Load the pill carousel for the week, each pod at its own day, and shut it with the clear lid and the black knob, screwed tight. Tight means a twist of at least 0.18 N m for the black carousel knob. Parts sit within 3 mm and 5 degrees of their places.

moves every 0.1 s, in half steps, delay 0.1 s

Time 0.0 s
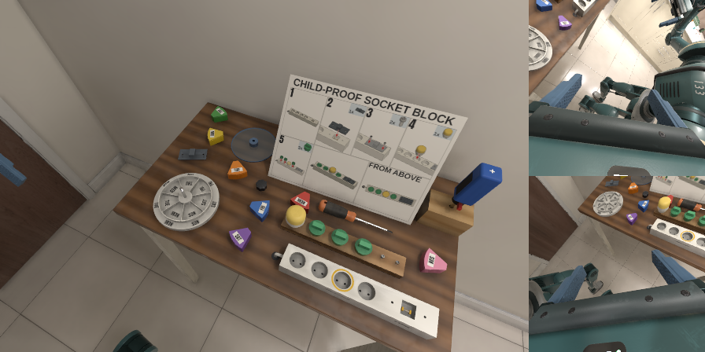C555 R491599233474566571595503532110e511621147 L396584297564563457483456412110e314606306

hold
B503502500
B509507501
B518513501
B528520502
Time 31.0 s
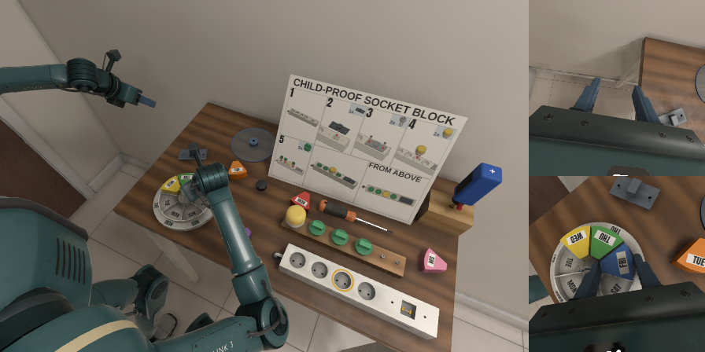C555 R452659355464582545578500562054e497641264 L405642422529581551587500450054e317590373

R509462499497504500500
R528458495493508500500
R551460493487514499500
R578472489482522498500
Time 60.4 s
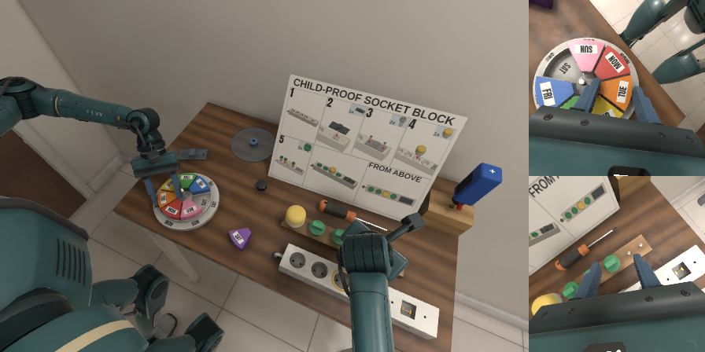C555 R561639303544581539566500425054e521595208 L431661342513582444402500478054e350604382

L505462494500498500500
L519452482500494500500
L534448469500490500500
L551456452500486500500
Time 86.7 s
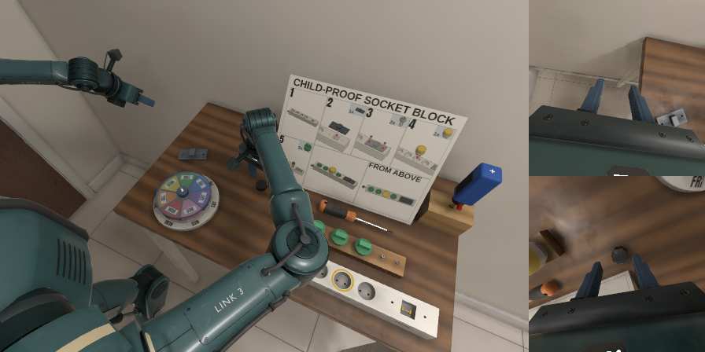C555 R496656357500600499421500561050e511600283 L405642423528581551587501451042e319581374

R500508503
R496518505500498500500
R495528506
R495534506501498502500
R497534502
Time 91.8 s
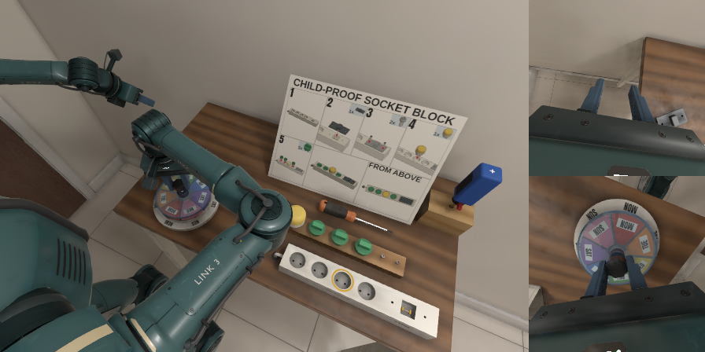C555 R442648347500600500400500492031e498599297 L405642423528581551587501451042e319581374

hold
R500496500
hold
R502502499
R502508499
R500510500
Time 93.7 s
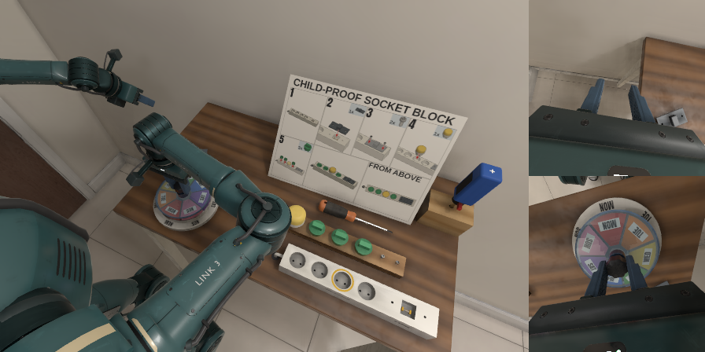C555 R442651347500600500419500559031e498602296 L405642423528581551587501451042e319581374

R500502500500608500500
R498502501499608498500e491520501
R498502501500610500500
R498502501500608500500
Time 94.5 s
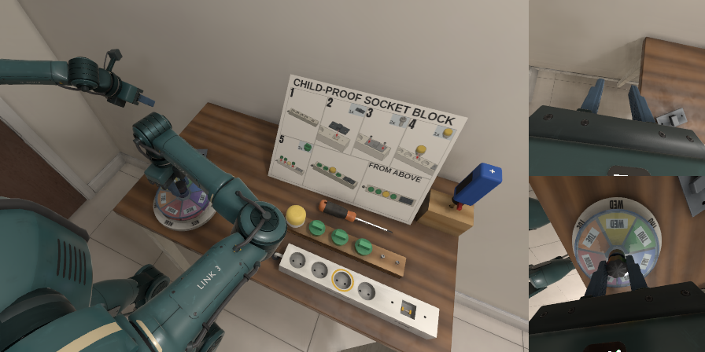C555 R442651348500600500561500579031e496608296 L405642423528581551587501451042e319581374

R498502501500610500500
R500502500500608500500e500508497
R501502502500608500500e506490501
R500502500500608500500
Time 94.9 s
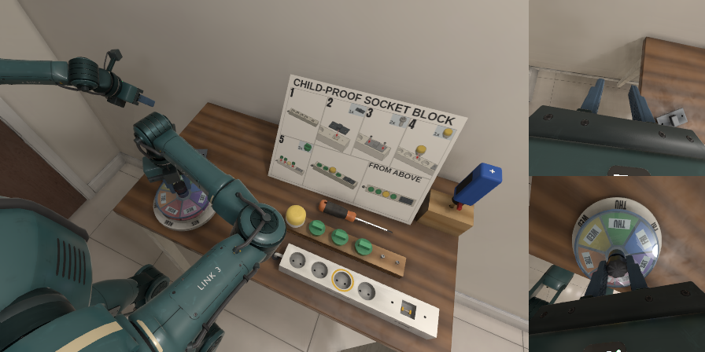C555 R442651348500600500599500511031e496608296 L405642423528581551587501451042e319581374

R500502500502608499500
R500502500500608500500e502496499
R500502500500608500500
R500502500499610498500
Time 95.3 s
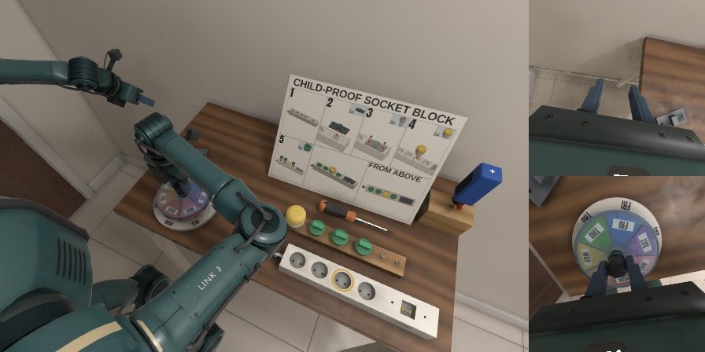C555 R442651348499600500577500436031e496608296 L405641423528581551587501451042e319581374

R500502500499608498500e497508500
R502502499500608500500e504490502
R502502499500608500500
R500502497499608498500
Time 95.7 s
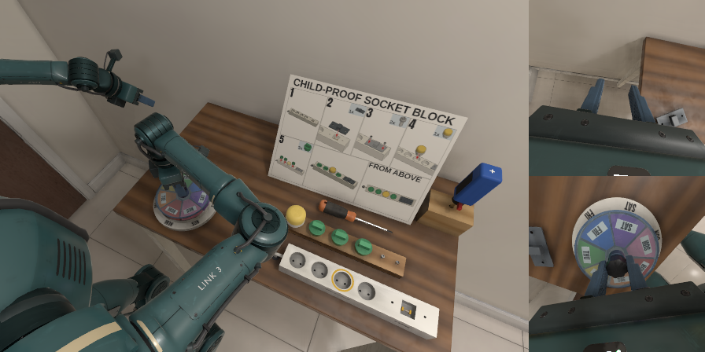C555 R442651347499600500509500400031e497608296 L405642423528581551587501451042e319582374

R499502498499602498500
R499502498500564500500
R500500500500524500500
hold
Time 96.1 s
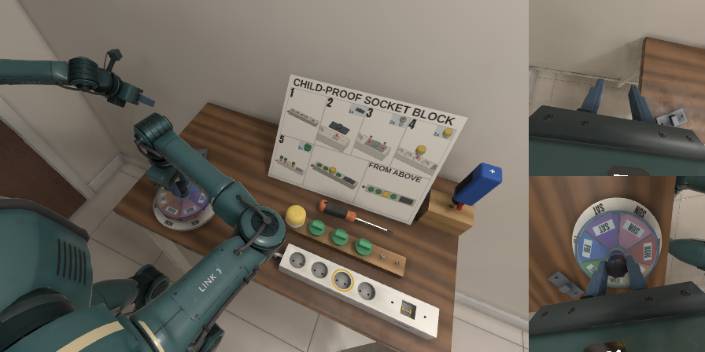C555 R442651347500600500460500408031e496611295 L405642423528581551587501451042e319581374

hold
R500502500500500500515
hold
R500500500
hold
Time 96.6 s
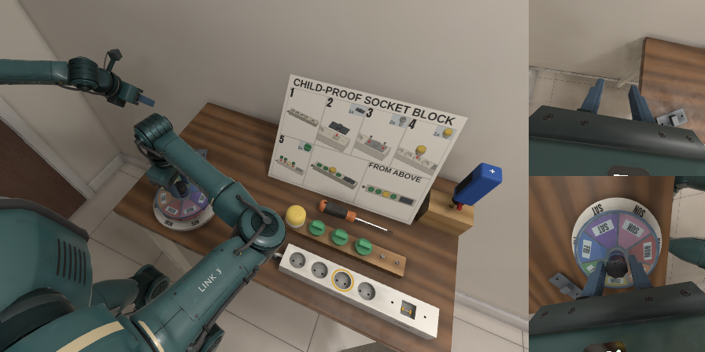C555 R442651347500600500460500408046e496611295 L405642423528581551587501451042e319582374

R500498500500476500500
R500500500500434500500
R500500500500406500500
R502500499500396500500
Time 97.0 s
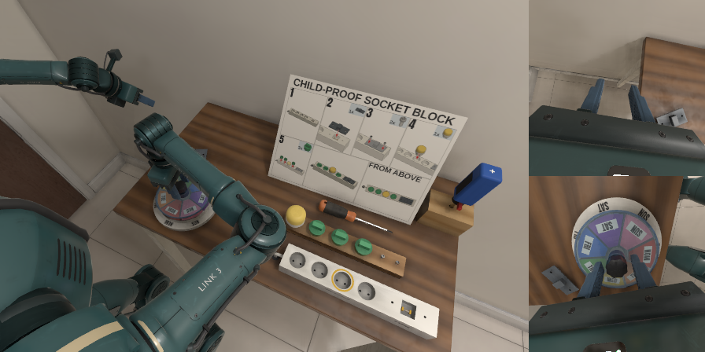C555 R442651347500600500491500400046e496608296 L405642423528581551587501451042e319582374

R500500500500394500500
R500500500500394500500
R500500500500392500500
R500500500498394501500
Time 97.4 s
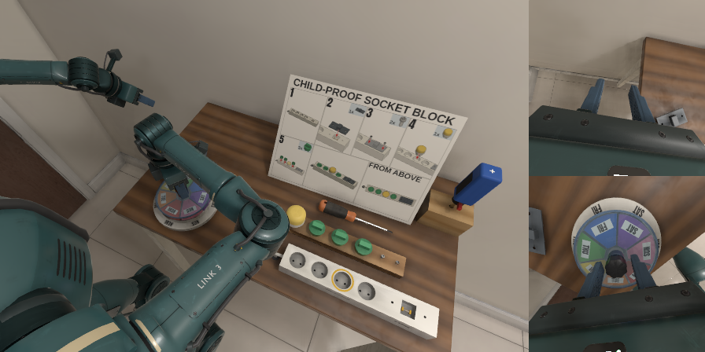C555 R442651347500600500555500417046e497605296 L405642423528581551587501451042e319582374

R500500500498394501500
R500500500500394500500
R500500500500394500500
R500500500501392502500
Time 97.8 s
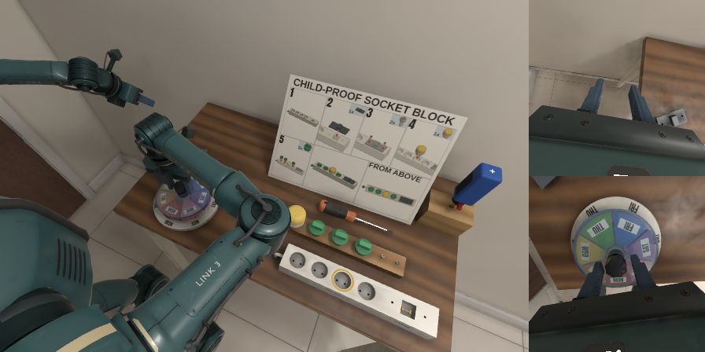C555 R442651347500600500599500490046e498601297 L405642423528581551587501451042e319582374

R501500502501394502500
R500500500500394500500
R500500500500394500500
R500500500500394500500
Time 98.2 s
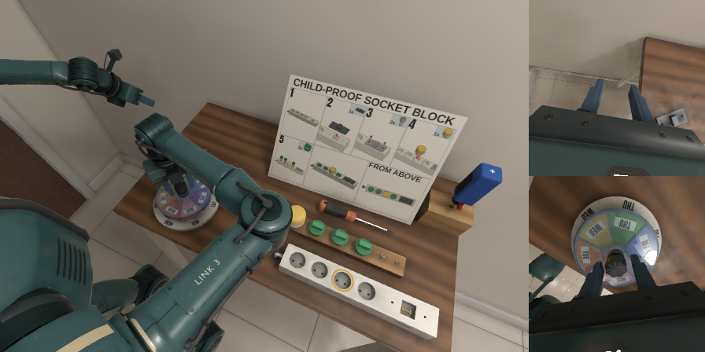C555 R442651347500600500583500555046e499599297 L405642423528581551587501451042e319582374

R502500499500394500500
R500500500498392501500
R500500500498394501500
R500500500500396500500
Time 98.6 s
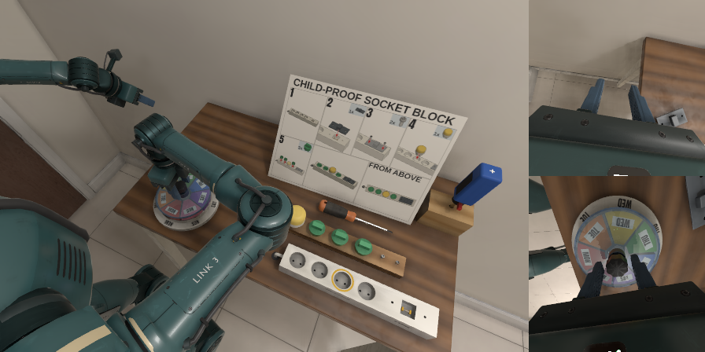C555 R442651347500600500509500600046e499596297 L405642423528581551587501451042e319582374

R500500500500394500500
R501500502500392500500
R501500502500394500500
R500500500500394500500
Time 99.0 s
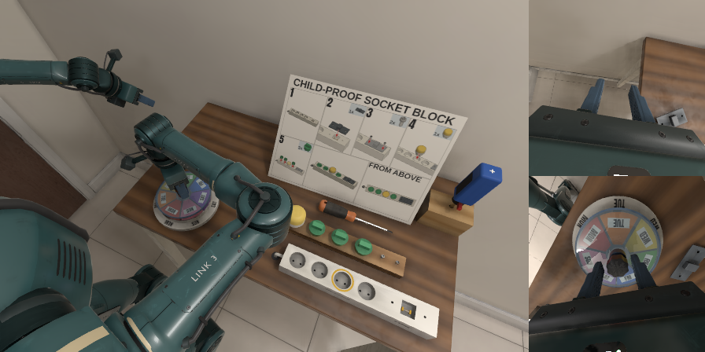C555 R442651347500600500436500577046e499594297 L405642423528581551587501451042e319582374

R500500500498394501500
R500498500498394501500
R500500500500394500500
R500500500501394502500
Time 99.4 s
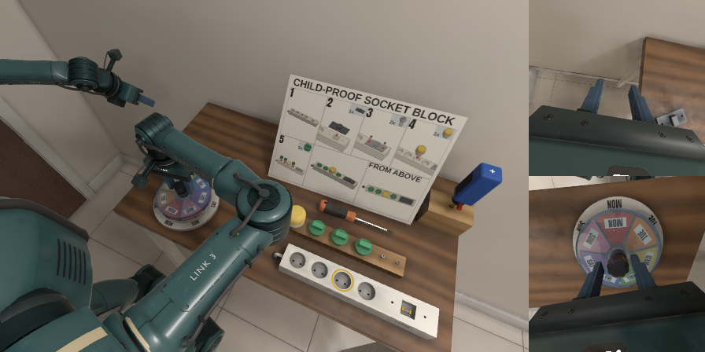C555 R442651347500600500400500509046e499593298 L405642423528581551587501451042e319582374

R500500500500416500476
R500500500500454500500
R500500500500484500500
hold
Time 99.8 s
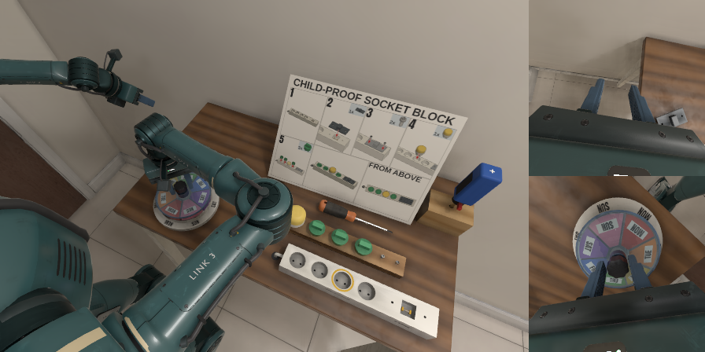C555 R442651347500600500408500461034e499592297 L405642423528581551587501451042e319582374

hold
hold
hold
R503500500500544500500
R503500500499588498500
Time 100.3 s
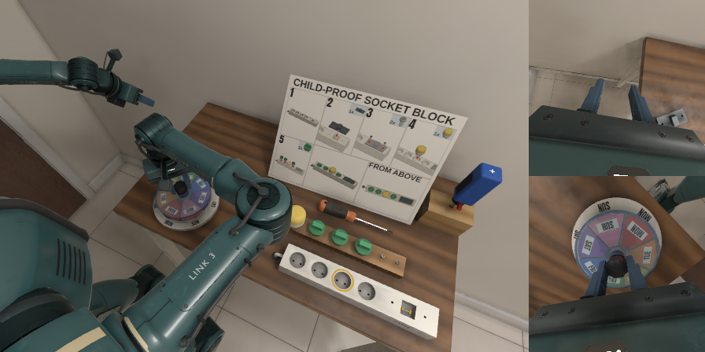C555 R442651347499600500404499470031e499592297 L405642423528581551587501451042e319582374

R503500500499608498500
R503500500500608500500
R503500500502608499500e500516497
R503500500499610498500
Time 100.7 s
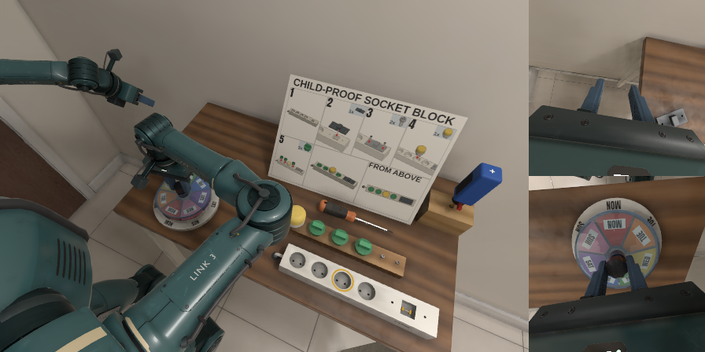C555 R442651347499600500411499546031e499594297 L405642423528581551587501451042e319581374

R503500500499610498500
R503500500499608498500
R503500500499608498500
R503500500499610498500
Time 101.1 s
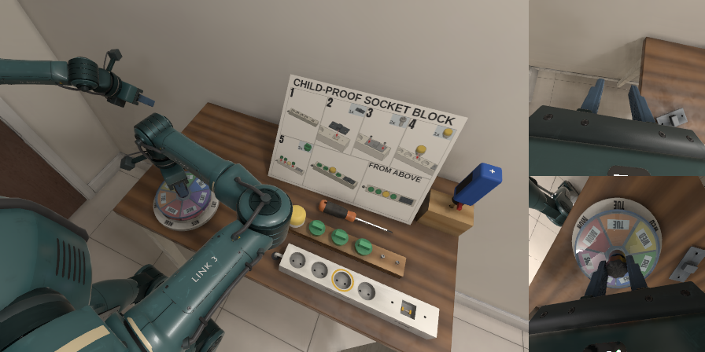C555 R442651347499600500461500592031e499596297 L405642423528581551587501451042e319581374

R503500500499610498500
R504500499499608498500
R504500499499608498500
R503500500499608498500
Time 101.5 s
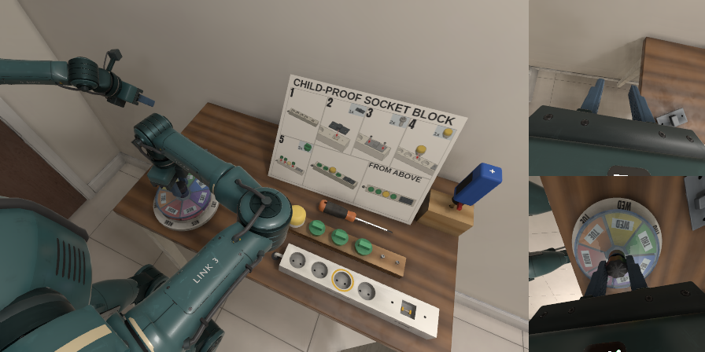C555 R442651348499600500548500588031e499598297 L405642423528581551587501451042e319581374

R502500499499608498500
R502500499499608498500
R502500499500608500500
R502500499500608500500
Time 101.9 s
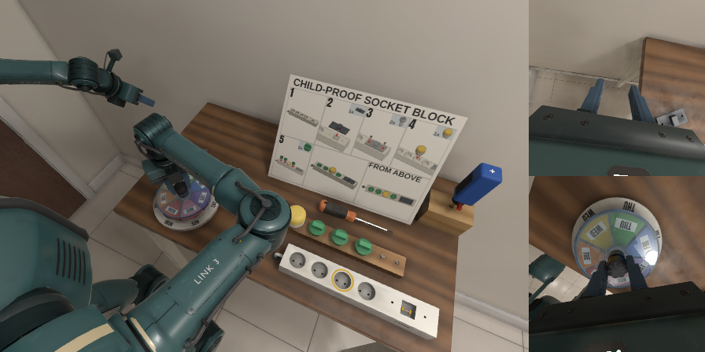C555 R442651348500600500596500527031e498601297 L405642423528581551587501451042e319581374

R502500499500606500500
R502500499500608500500
R502500499500606500500
R499500498500608500500
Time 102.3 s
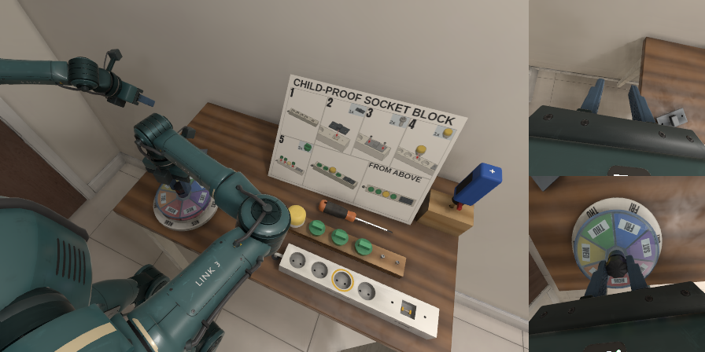C555 R442651348500600500592500460031e498603296 L405642423528581551587501451042e319581374

R499500498500606500500
R499500498500608500500
R499500498500606500500
R499500498500606500500
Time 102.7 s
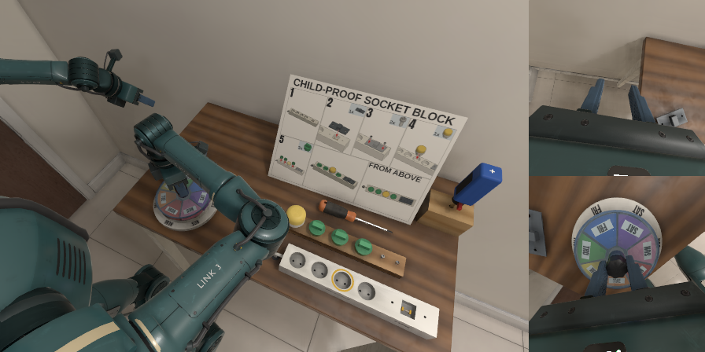C555 R442651347500600500527500404031e497607296 L405642423528581551587501451042e319581374

R499500498500606500500
R497500500500600500500
R497500500500564500500
hold
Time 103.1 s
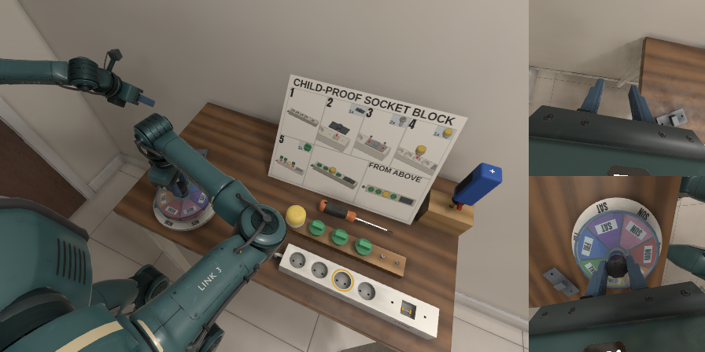C555 R442651347500600500462500408031e496610295 L405642423528581551587501451042e319581374

hold
hold
R498500501500500500515
hold
hold
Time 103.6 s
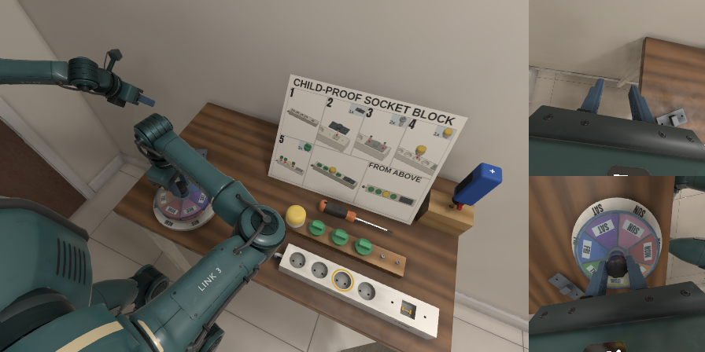C555 R442651347500600500460500408039e495610296 L405642423528581551587501451042e319581374

hold
R502500499500476500500
R502500499500434500500
R500500500500406500500
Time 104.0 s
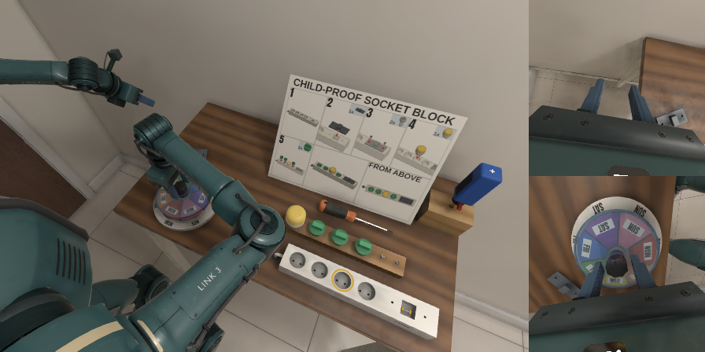C555 R442651347500600500472500404046e496609296 L405642423528581551587501451042e319581374

R500500500500396500500
R500500500500394500500
R500500500498394501500
R500500500498396501500
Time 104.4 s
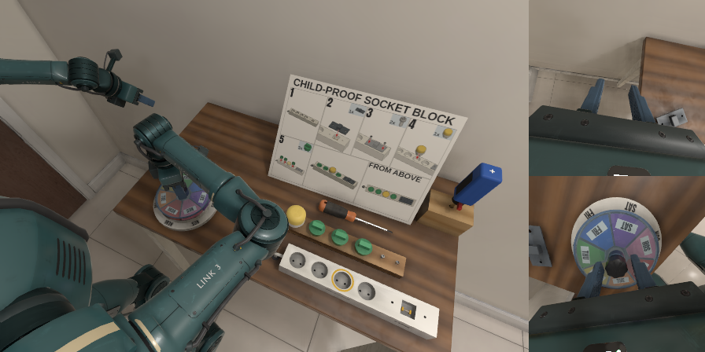C555 R442651347500600500539500408046e497606296 L405642423528581551587501451042e319581374

R500500500501394502500
R500500500501394502500
R500498500500394500500
R501498502500396500500
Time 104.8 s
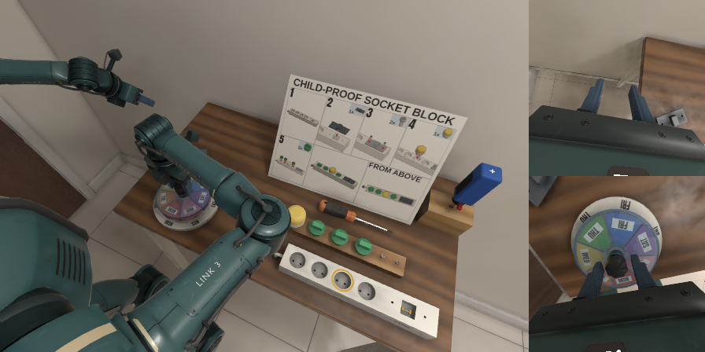C555 R442651347500600500596500471046e498601297 L405642423528581551587501451042e319581374

R501500502500396500500
R500500500500394500500
R500500500498394501500
R500500500498394501500
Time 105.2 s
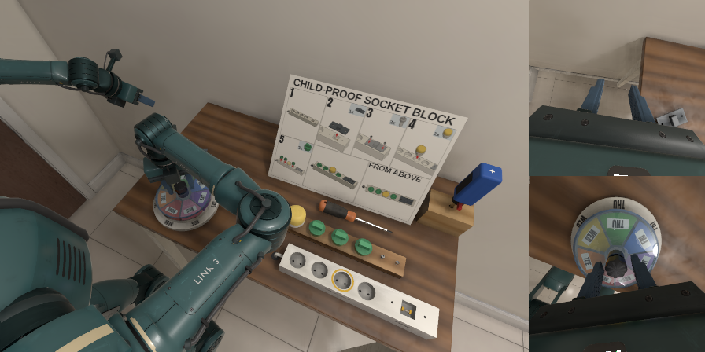C555 R442651347500600500588500547046e498599297 L405642423528581551587501451042e319581374

R500500500500394500500
R500500500501392502500
R500500500501394502500
R502500499500394500500
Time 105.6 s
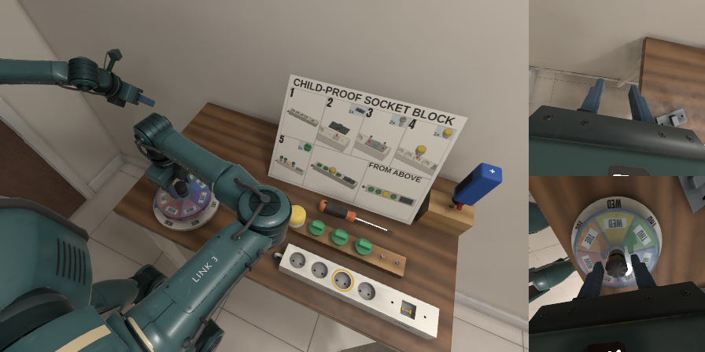C555 R442651347500600500529500596046e499596297 L405642423528581551587501451042e319581374

R500500500500396500500
R498500501498396501500
R500500500498396501500
R500500500500394500500
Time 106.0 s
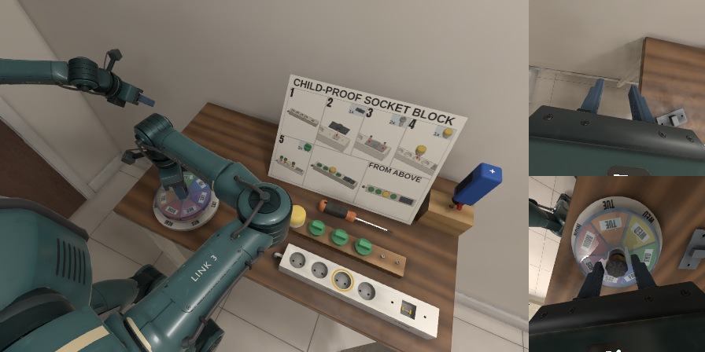C555 R442651347500600500454500589046e499594297 L405642423528581551587501451042e319581374

R500500500500394500500
R500500500500394500500
R500500500500394500500
R500500500500394500500
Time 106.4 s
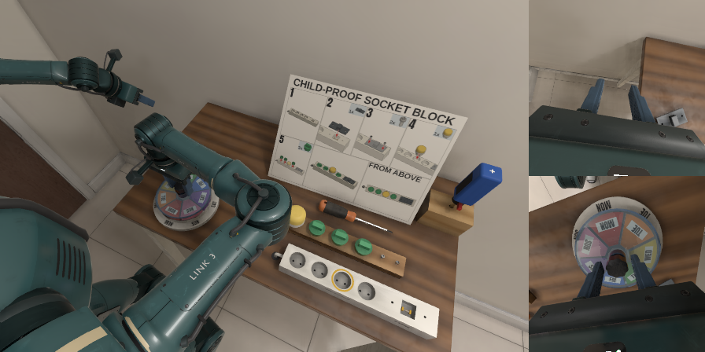C555 R442651347500600500405500530046e499593298 L405642423528581551587501451042e319581374

R500500500500394500500
R500500500500416500476
R500500500500454500500
R500500500500484500500
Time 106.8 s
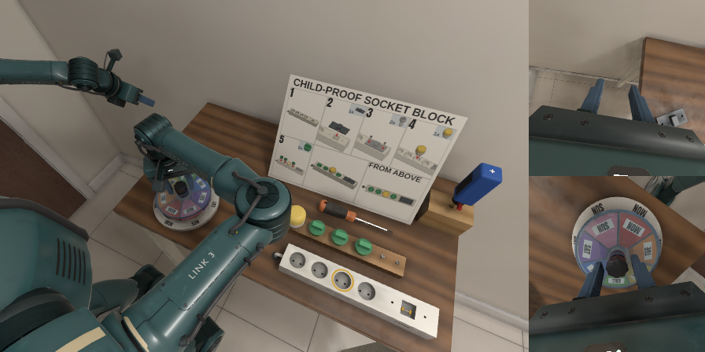C555 R442651347500600500406500465037e499592298 L405642423528581551587501451042e319581374

hold
hold
R503500500500500500500
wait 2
R503500500500544500500
